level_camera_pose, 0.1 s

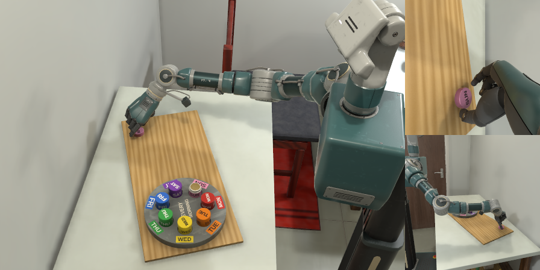R -212 1074 1150, -35 92 19, -51 -1 -86, 33, tips 15 14 124, 15 80 125, 6 44 74, -10 40 66, -22 39 60. Base. Camera 1110, 1 69 72, 100 -1 0
R447769537465592519449499414033t500500500i500500500m500500500r500500500l500500500 B500500500

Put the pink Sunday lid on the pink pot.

R447771537465592519449499414017t500512500i500488500
